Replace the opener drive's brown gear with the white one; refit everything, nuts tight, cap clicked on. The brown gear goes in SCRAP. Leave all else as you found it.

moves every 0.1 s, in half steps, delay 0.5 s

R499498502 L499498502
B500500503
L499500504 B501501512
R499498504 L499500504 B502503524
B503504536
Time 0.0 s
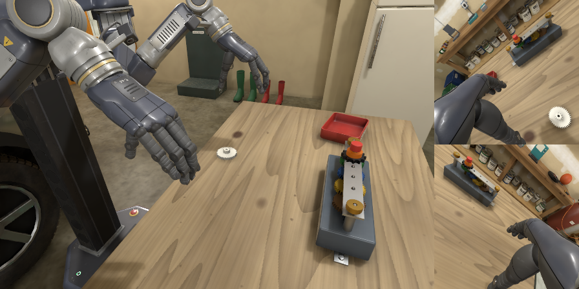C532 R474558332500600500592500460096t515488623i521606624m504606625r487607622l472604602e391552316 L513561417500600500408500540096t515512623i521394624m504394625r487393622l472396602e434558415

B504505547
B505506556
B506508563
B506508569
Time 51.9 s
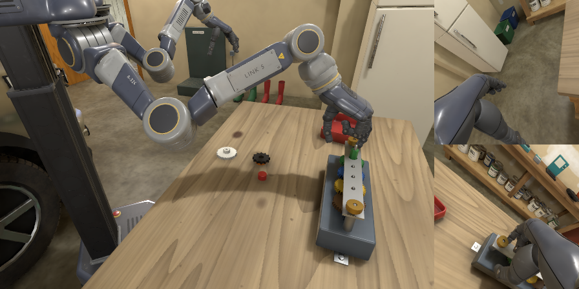C532 R568579375502600499592498461031t515517624i513581626m507544574r490541566l478539560e473559364 L504561526500600500405500469096t515512623i521394624m504394625r487393622l472396602e447558472

R476500463500504500500i499502500
R484500454500506500500i498505501e485498481
R499500462500506500500i498508501
R513500479500504500500i498509501
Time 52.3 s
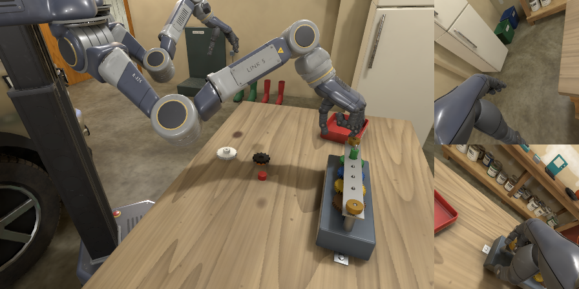C532 R567579383502600499591498459027t515517624i516574625m507544574r490541566l478539560e475560367 L503561527500600500405500468096t515512623i521394624m504394625r487393622l472396602e447558472

R523498507500504500500i500502500
R525496527500504500500
R521496540500504500500i501498500
R514496552500502500500
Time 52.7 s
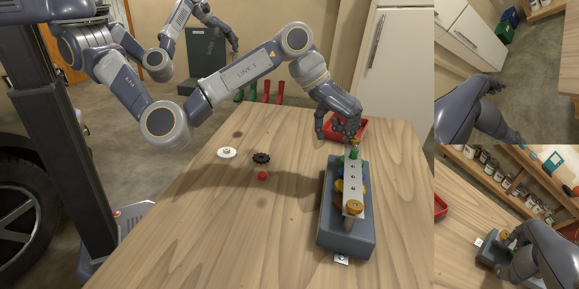C532 R563579375502600499590498456026t515517624i516573625m507544574r490541566l478539560e471561363 L503561527500600500405500468096t515512623i521394624m504394625r487393622l472396602e446558472

R500496545500502500500i503492500
R484498528498502499500i502489499
R473498500498504499500
R469498478501504498500i499500500
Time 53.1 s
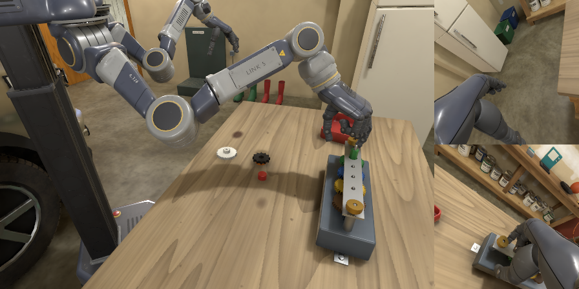C532 R568579375501600499588499453031t515517624i513581625m507544574r490541566l478539560e474559365 L503561526500600500405500469096t515512623i521394624m504394625r487393622l472396602e446558472

R473498464502504501500
R480500456i498504501
R494502461500506500500i498508501
R511502478500506500500i498509501e505488497
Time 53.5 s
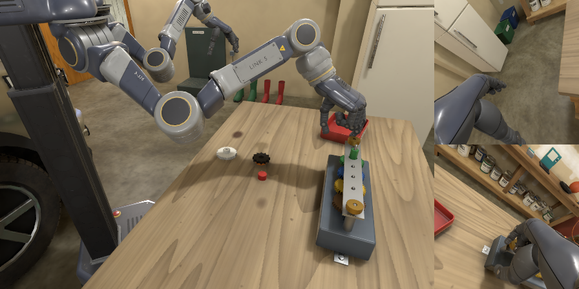C532 R568579383502600499587498451028t515517624i516575625m507544574r490541566l478539560e477559369 L503561527500600500405500468096t515512623i521394624m504394625r487393622l472396602e446558472

R523498504500504500500i500503500
R527496524500504500500i500499500
R517496523
R507496517
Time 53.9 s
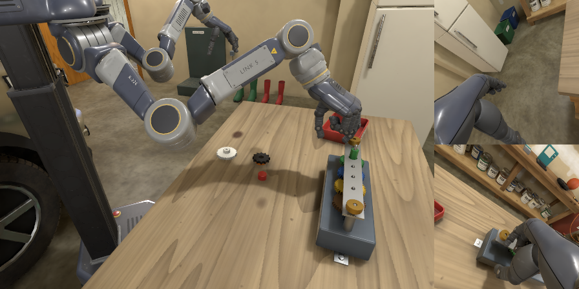C532 R563579376501600499586498449026t515517624i515572625m507544574r490541566l478539560e473561365 L503561527500600500405500468096t515512623i521394624m504394625r487393622l472396602e446558472

R501496511i503494500
Ri503493499
Ri503491499
Ri503490499
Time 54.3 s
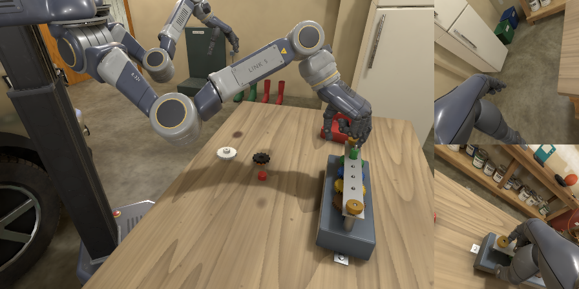C532 R568580376501600499584499445030t515517624i513580625m507544574r490541566l478539560e475558366 L503561526500600500405500469096t515512623i521394624m504394625r487393622l472396602e447558472

Ri503489499
Ri503488499
Ri502487499
Ri502486499
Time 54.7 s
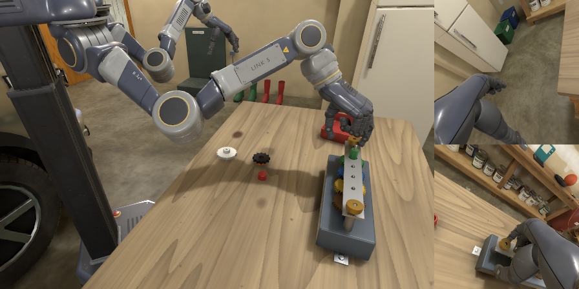C532 R569579376501600499584499445031t515517624i514582625m507544574r490541566l478539560e477558367 L503561526500600500405500468096t515512623i521394624m504394625r487393622l472396602e447558472

Ri502485499
Ri502484499
Ri502483498
hold
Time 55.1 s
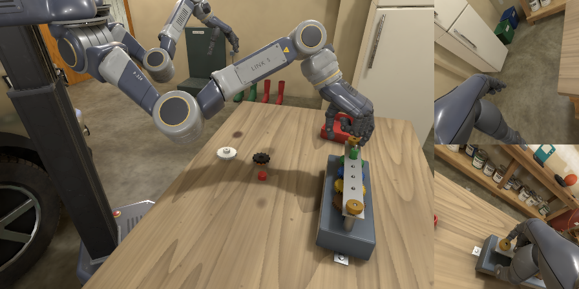C532 R569580376501600499584499445031t515517624i515582625m507544574r490541566l478539560e477558367 L503561526500600500405500468096t515512623i521394624m504394625r487393622l472396602e447558472

R496496517i502482498
R501496533i501482498
R503496545i502481497
R490496542i502479497
R474498517i501485497
R468498491i499507501
R470500471i498513502
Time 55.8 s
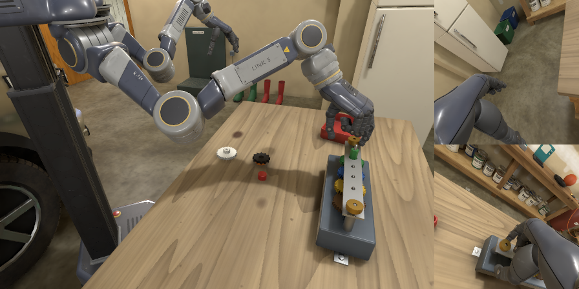C532 R570579377501600499583498445031t515517624i515581626m507544574r490541566l478539560e477558368 L504561526500600500405500468096t515512623i521394624m504394625r487393622l472396602e447558472

R475500462i498514502
R485498463
R501500469i499510501e496492489
R516500488i499507501e508484499
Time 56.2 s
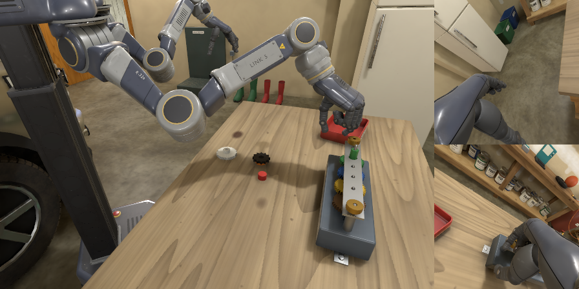C532 R568579383502600499584498446021t515517624i517561623m507544574r490541566l478539560e478559370 L503561527500600500405500468096t515512623i521394624m504394625r487393622l472396602e447558472

R525498511i500502500
R526496531i500499500
R521496542
R513496549i502494500
